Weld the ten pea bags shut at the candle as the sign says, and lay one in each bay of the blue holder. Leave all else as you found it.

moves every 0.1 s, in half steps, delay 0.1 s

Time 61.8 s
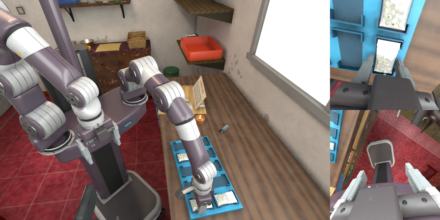C538 R450622348500600500432500427094e399521365 L532696338499600500517501401054e504588376

L493460525500494500500
L488462550500488500500
L481474577500482500500
L477488599500476500500
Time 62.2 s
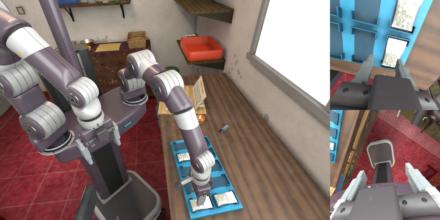C538 R450622347500600500432500427094e399521365 L530689345500600500523500403054e503579379

L477496611500474500500
L479498613502474500500
L481500615502474500500
L483500615502474500500
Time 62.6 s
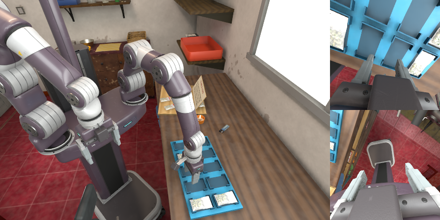C538 R450622348500600500432500427094e399521365 L526688368500600500540500409054e503569390

L483500617502472500500e507480560
L485500616502472500500e509484563
L490500618502474502500e514486569
L492500618502474500500
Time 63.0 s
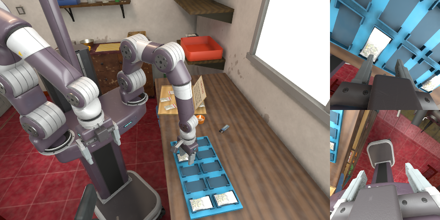C538 R450622348500600500432500427094e399522365 L523688391500600499558499418054e505564402

L494500618502474500500
L496500617502474500500
Re502500500 L500498617502472500500e506498586
L502498617500472500500e498498591
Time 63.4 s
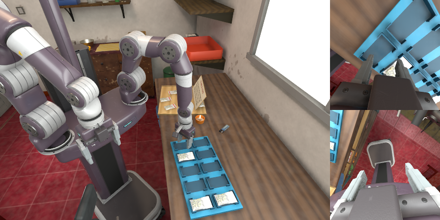C538 R450622348500600500432500427094e399521365 L522688415500600500572500430054e509562417

L504498618500474500500e497500591
L506500618502474500500e500500589
L508500618502474500500e504502586
Re500498500 L512500617502474500500e498506583
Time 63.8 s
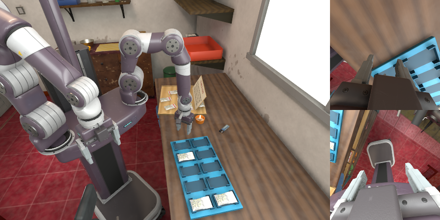C538 R450622348500600500432500427094e399522365 L523688439500600499584499446054e509562436

L514498619502472500500
L514498617502472502500
L518498617502474502500
L522498616504474500500
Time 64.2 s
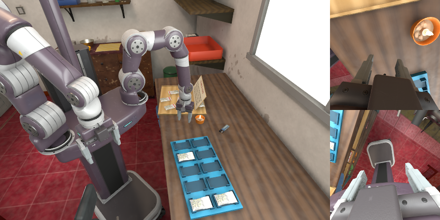C538 R450622348500600500432500427094e399522365 L526688463500600498593500463054e508564453

L524498616504474500500
L524498616504474500500
L525498614502474500500
L527500610502474500500
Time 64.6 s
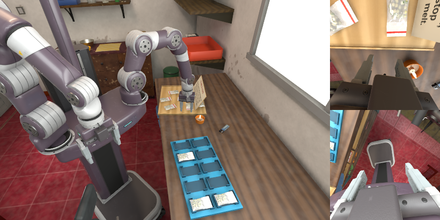C538 R450622348500600500432500427094e399522365 L531688487500600499598500481054e507567467

L527506597502476500500
L524510584502480500500
L517516560502486500500
L510520537502492500500
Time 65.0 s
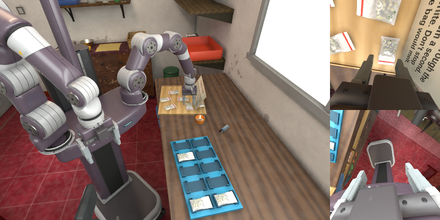C538 R450622348500600500432500427094e399522365 L536690506500600499600500497054e508574478

L506514517502496500500
hold
hold
hold
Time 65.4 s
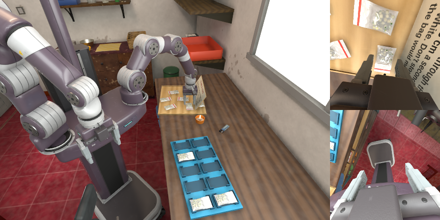C538 R450622348500600500432500427094e399522365 L538693509500600499600500500054e509578481

hold
hold
L500498498
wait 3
L500510496
L500522496
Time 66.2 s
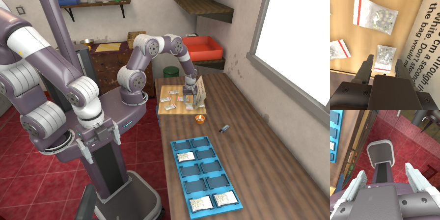C538 R450622348500600500432500427094e399522365 L538693509500600500600500500054e509578481

L500526496
L500520498
L498512498
hold
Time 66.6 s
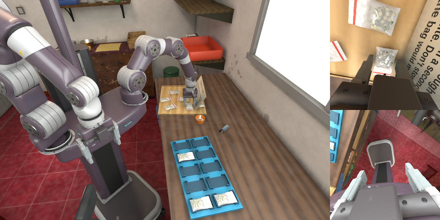C538 R450622348500600500432500427094e399522365 L538698508500600499600500500054e510582481

hold
L500498500500498500481
L500498500
hold
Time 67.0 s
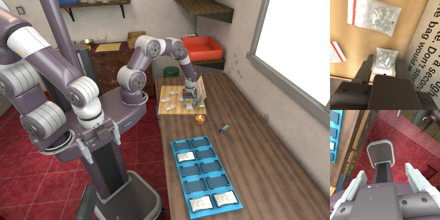C538 R450622348500600500432500427094e399522365 L538698509500600499600500500050e510583481

hold
hold
L498498498502500500493
L498496498
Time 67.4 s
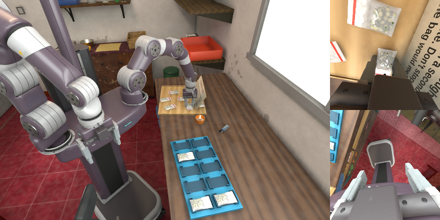C538 R450622348500600500432500427094e399522365 L538698509500600499600500501039e510583481

L500482498
L500466496500502500500
L494458487500514500500
L491458473500526500500
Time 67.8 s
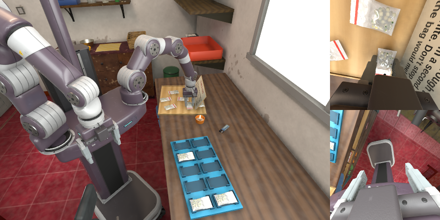C538 R450622348500600500432500427094e399522365 L538695508500600500600500500038e509580481

L490466453500532500500
L494478434498532500500
L509490424498534502500
L528496426500534502500
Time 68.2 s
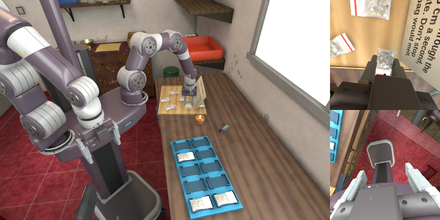C538 R450622348500600500432500427094e399522365 L536688500500600501598500480038e508572475

L539500441500532500500
L543500457498532498500
L539500471498532498500
L528500483500530500500
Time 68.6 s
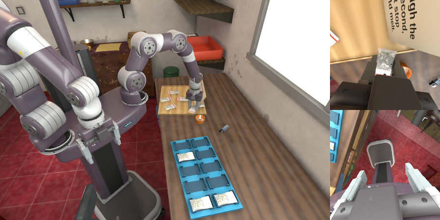C538 R450622348500600500432500427094e399522365 L543688487500600500590501457038e513571467

L513498492500520500500
L504498498
hold
hold
